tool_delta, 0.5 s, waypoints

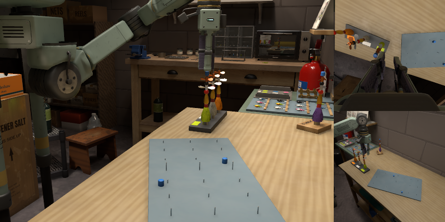R 114 103 936, 0 100 0, 0 0 -100, 22. Base. Camera 310, 0 25 97, 100 0 0

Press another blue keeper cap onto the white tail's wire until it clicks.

R440679540499500468500
